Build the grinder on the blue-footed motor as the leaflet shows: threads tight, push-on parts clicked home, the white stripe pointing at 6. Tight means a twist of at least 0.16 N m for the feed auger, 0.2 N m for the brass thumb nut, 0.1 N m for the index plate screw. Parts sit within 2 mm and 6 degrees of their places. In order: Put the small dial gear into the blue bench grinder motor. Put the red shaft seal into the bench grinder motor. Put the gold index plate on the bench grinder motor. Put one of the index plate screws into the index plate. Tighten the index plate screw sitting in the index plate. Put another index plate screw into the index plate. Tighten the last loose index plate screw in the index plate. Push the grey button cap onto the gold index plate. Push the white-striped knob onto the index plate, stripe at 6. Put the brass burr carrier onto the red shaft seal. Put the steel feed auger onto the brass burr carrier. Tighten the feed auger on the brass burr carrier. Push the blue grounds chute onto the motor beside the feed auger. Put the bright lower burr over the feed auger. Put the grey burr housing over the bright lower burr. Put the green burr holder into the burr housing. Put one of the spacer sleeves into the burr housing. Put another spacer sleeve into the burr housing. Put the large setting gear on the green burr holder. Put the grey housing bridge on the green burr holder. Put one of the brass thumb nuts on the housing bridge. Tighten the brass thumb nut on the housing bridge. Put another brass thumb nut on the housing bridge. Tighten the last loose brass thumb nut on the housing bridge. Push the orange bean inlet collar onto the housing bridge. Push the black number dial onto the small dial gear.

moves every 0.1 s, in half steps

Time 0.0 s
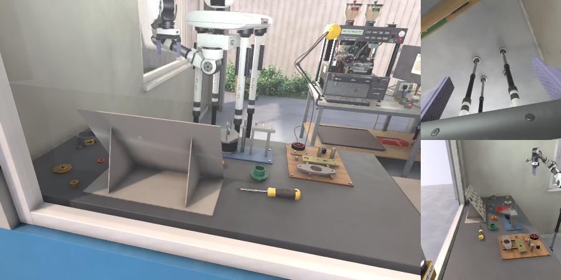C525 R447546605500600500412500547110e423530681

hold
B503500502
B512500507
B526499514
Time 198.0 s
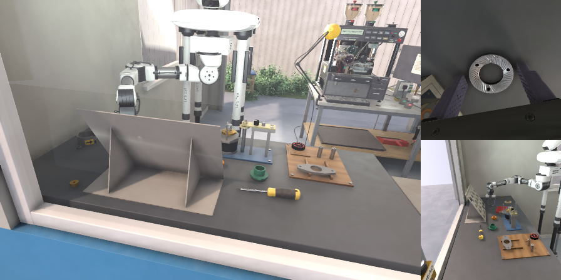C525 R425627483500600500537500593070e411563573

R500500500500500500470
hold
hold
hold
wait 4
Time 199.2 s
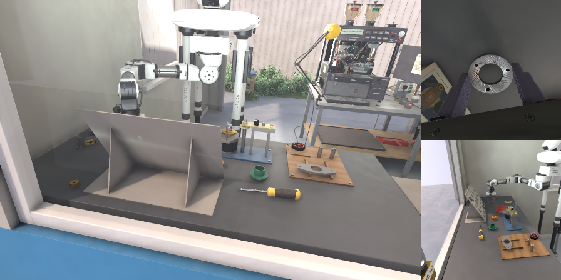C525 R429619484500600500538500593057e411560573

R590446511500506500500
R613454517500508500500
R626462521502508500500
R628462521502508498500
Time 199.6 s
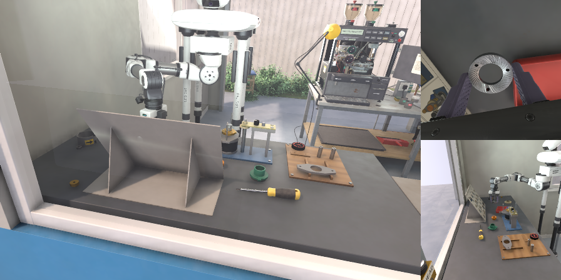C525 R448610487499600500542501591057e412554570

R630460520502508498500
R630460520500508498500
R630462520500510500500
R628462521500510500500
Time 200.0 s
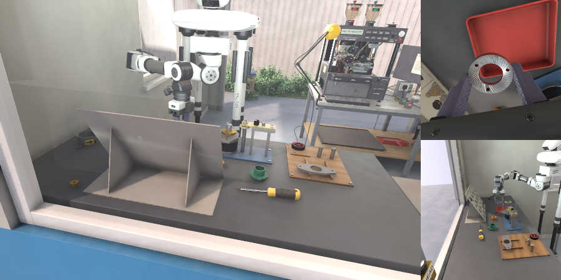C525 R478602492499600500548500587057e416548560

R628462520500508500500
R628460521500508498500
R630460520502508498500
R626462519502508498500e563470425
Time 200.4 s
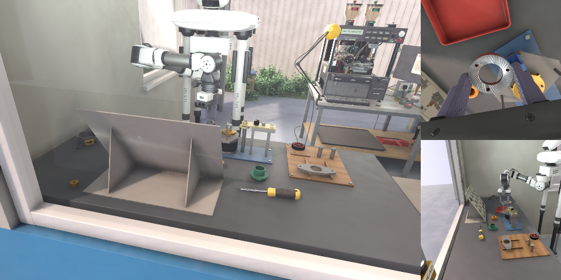C525 R504594496500600500553500585057e426540546

R613470517500508500500
R592480515500506500500
R563502510500504498500
R536520505
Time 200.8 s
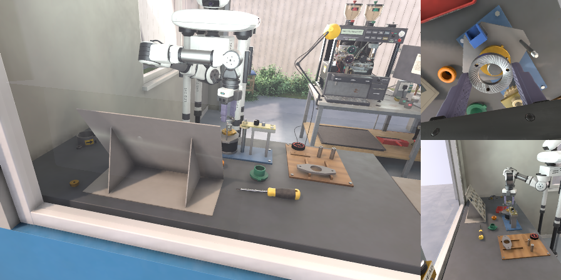C525 R521592499500600500557500582057e437535535

R515524501
R504516501
R502506500
R500502500
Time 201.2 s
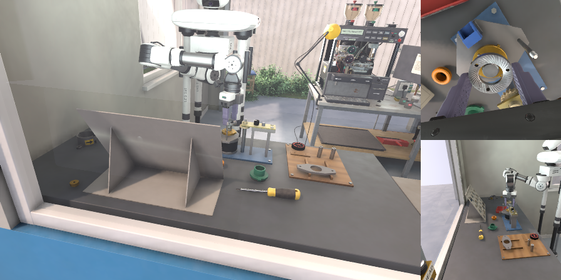C525 R522595499500600500557500582057e438537533

hold
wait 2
R500504498
R500508498500502500500
R500510498
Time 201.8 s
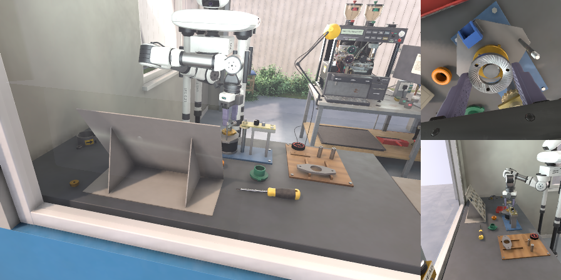C525 R522595499500600500557500582057e438537533

R500510500
R500510500
R500510500
R500510500
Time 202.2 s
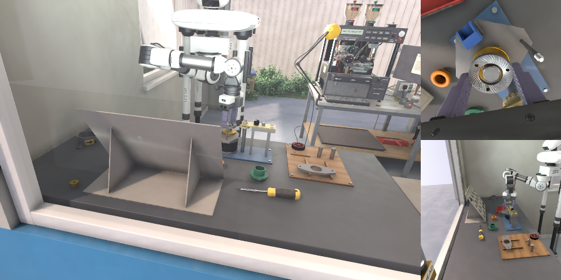C525 R522598498500600500557500582057e438538533

R500512500
R500512500
R500510500
R500510500
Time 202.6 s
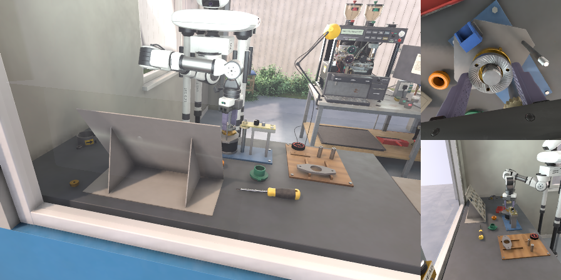C525 R522600498500600500557500582057e438539532

R500510502
R500510502
R500510500
R500510500
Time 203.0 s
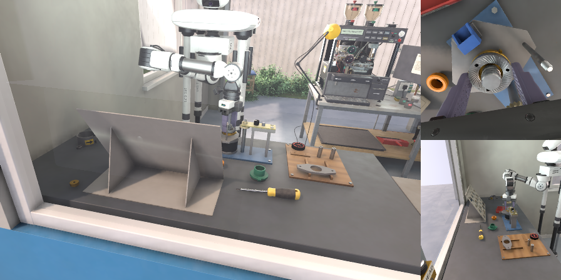C525 R522602499500600500557500582057e438540532

R500508500
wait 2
R498502500500500500510
R498500500500500500508
hold
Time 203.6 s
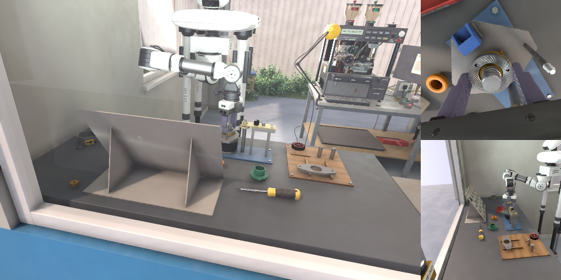C525 R522603499500600500557500582057e438540532

R500500500
hold
hold
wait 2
R498480500
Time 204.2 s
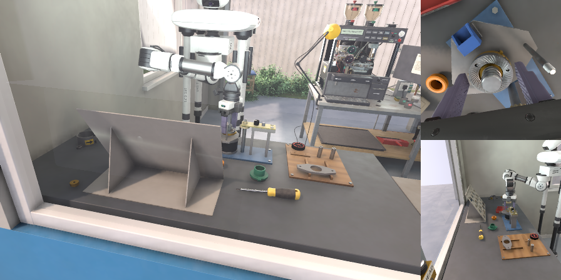C525 R522603499500600500557500582065e438540532

R490460500
R465456500500502500500
R438470504
R405490506500504500500
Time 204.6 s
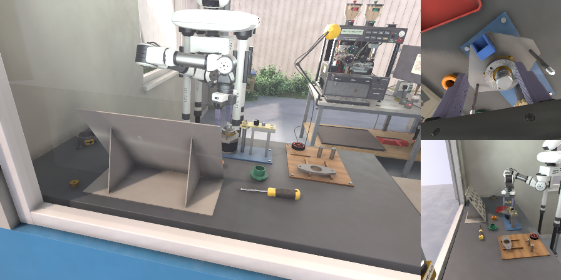C525 R516596499500600500558500581065e433537538

R381504506500506500500
R365512507500506500500
R361514508500506502525
R361516508500506502500
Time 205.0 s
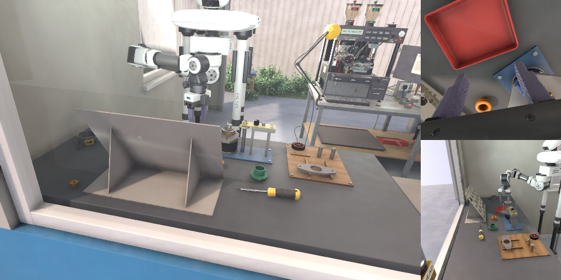C525 R486598500500600499562500579065e419542558

R361514506502508502500e455534594
R361514506502508500500e463532593
R361514506500506500500
R361514508498506502500
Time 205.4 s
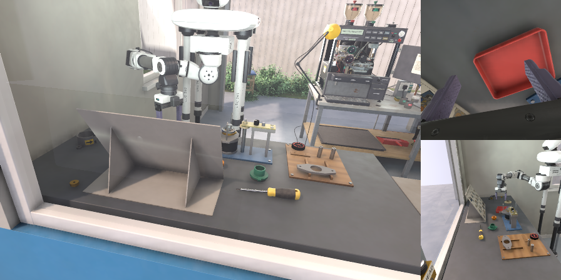C525 R458601502501600500565500576090e411548577

R363514508500506502500
R363514508500506502500
R361514506500506502500
R361514508500506502500
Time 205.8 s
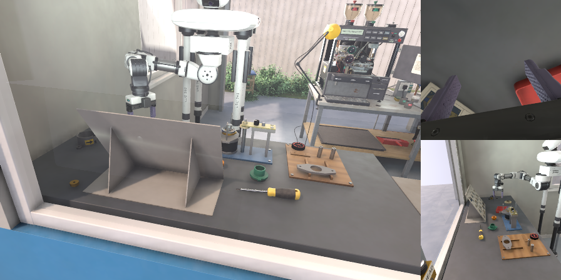C525 R433603503500600500568500573090e409551590

R361514508500508500500
R363514508500508500500
R363514506500506502500
R363514506500506502500
